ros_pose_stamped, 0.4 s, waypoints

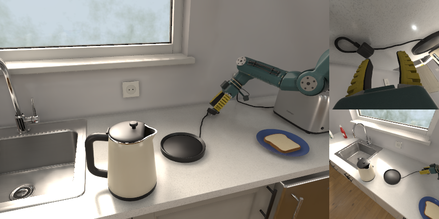R 353 208 984, 8 64 -77, -95 27 13, 64. Base. Camera -520 725 1447, 86 -26 -44, -28 -96 2
pose: {position: {x: 0.3527, y: 0.2076, z: 0.9843}, orientation: {x: -0.549, y: 0.763, z: 0.250, w: 0.233}}
gripper: {position: 0.0645}
base: {forward: 0.0000, left: 0.0000, turn_left: 0.000}

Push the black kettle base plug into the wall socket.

pose: {position: {x: 0.3916, y: 0.1913, z: 0.9843}, orientation: {x: -0.669, y: 0.642, z: 0.269, w: 0.260}}
gripper: {position: 0.0639}
